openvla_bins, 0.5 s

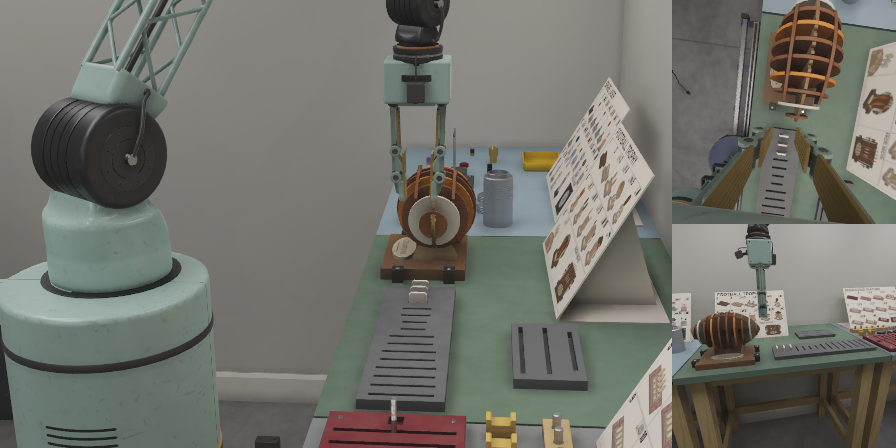R 153 -70 1953, 3 95 30, 99 2 -14, 44. Base. Camera 700, -3 -95 -29

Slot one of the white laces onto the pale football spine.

123 202 75 128 128 127 64 128 128 128
